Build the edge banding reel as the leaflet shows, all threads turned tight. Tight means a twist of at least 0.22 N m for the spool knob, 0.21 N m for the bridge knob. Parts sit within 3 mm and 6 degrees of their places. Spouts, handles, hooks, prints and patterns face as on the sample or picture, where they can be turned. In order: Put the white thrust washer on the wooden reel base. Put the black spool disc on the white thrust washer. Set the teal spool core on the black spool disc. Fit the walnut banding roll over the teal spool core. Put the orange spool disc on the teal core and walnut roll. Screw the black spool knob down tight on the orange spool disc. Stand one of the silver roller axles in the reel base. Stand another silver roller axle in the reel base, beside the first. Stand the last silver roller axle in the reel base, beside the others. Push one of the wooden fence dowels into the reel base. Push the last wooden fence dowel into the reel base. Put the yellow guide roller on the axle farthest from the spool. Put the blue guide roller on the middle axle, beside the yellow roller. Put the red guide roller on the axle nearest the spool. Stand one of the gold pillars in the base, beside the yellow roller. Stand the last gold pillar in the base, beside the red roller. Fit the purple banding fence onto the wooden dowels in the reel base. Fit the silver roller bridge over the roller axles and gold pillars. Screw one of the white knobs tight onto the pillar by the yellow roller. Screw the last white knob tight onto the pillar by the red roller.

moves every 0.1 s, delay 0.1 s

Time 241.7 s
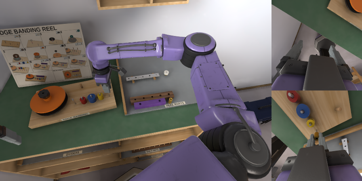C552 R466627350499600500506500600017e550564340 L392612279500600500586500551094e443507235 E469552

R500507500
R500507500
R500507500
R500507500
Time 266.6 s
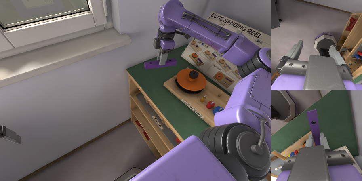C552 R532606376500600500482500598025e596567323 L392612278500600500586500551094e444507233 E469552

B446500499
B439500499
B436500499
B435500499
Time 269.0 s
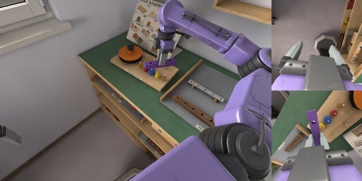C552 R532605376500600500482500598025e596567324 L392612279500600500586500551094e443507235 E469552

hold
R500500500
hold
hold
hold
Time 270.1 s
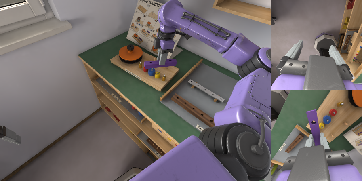C552 R532606378500600500488500599025e595567325 L392612279500600500586500551094e443507235 E469552

R509511533500522500500
R510513537500522500500
R511514539501522500500
R512514540501522500500
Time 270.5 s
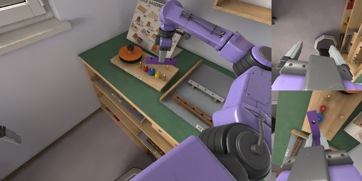C552 R535609387500600499513501599025e592567327 L391612279500600500586500551094e443507234 E469552

R512515541501522500500
R511516540501522500500
R510518536501522499500
R509518531501522499500e480506510
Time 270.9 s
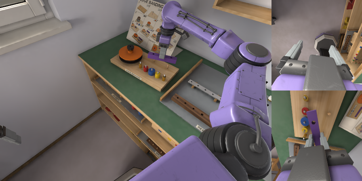C552 R539614400499600499537501593025e585566331 L391612279500600500586500551094e443507234 E469552

R506518523501522500500
R504517515501521500500
R502515508501515500500
R501511503
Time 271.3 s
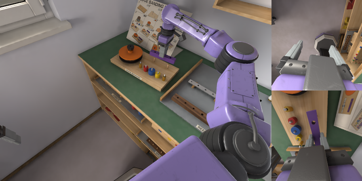C552 R541620409500600500559500581025e580568334 L392611279500600500586500551094e443507234 E469552

R500506501500503500500
hold
hold
hold
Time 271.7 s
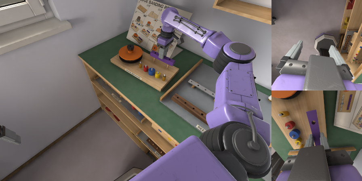C552 R541623410500600500565500576025e579568335 L391611279500600500586500551094e443507234 E469552

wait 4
R499501500
R499503499
R499505499
R500506500
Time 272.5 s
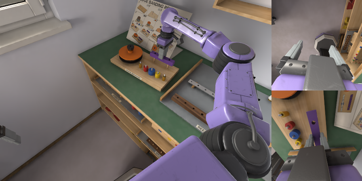C552 R541624410500600500565500576025e579569335 L392611279500600500586500551094e443507234 E469552

R500507500
R500507500
R500507500
R501507501
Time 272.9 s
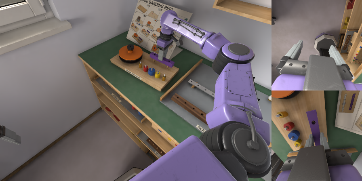C552 R541626410500600500565500576025e579569335 L391611279500600500586500551094e443507234 E469552

R501508501
R501510501
R501511501
R501512501
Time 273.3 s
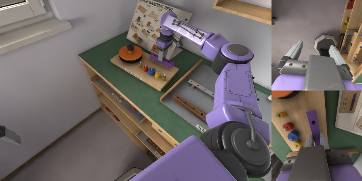C552 R541627410500600500564500576025e579570335 L392611279500600500586500551094e443507235 E469552

R501512500
R501512500
R501512500
R501512500
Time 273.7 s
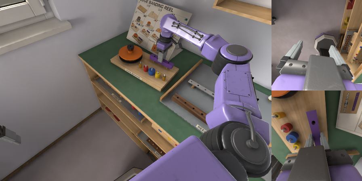C552 R541630410500600500564500576026e579570335 L392611279500600500586500551094e443507235 E469552

R501512500
R501512500
R501512500
R501512500
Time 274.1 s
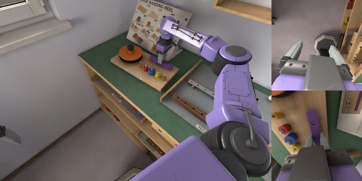C552 R541632410500600501565500576026e579571335 L392611279500600500586500551094e443507235 E469552

R501512500
hold
R500508501
hold
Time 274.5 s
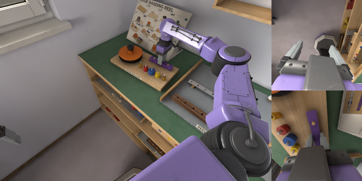C552 R541634411500600501565500576025e579572336 L392611279500600500586500551094e443507235 E469552

hold
R500504500
R500501500499501499510
R500500500
hold
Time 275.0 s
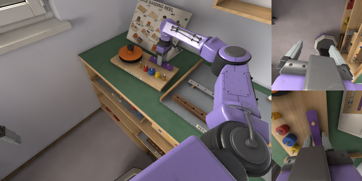C552 R541635410500600500565500576035e579572335 L392611279500600500586500551094e443507234 E469552

R500497499500500500500
hold
R500500499
hold
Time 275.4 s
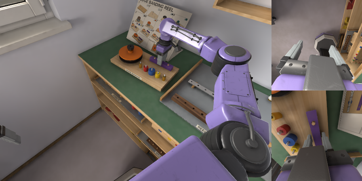C552 R541634410500600500565500576035e578571335 L391611279500600500586500551094e443507235 E469552

hold
hold
hold
R500495500
R499491499
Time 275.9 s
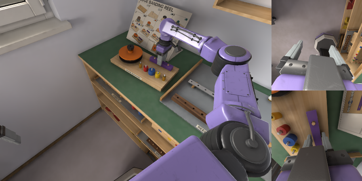C552 R541634410500600500565500576035e579571335 L392611279500600500586500551094e443507234 E469552

R499489499
R499490499
hold
R500496500
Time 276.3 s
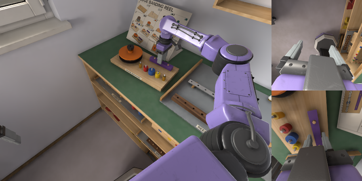C552 R541631410500600500565500576035e579570335 L392611279500600500586500551094e443507234 E469552

Re501505500
R500499500500500500465
hold
hold
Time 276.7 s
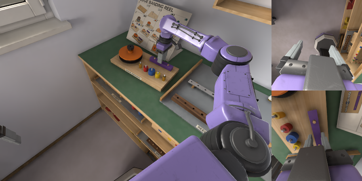C552 R541631410500600500565500576015e579571335 L391611279500600500586500551094e443507234 E469552

hold
R500500500
R500502500
R500504500
R500505500
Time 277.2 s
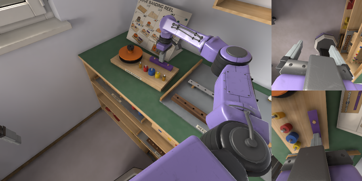C552 R541631410500600500565500576000e579572335 L392612279500600500586500551094e443507234 E469552

R500505500
R501505500
R501505500
R501505500
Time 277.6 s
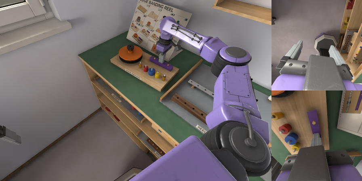C552 R541632410500600500565500576000e579572335 L392612279500600500586500551094e443507234 E469552

R501507501
R501508501
R502509501
R502511501
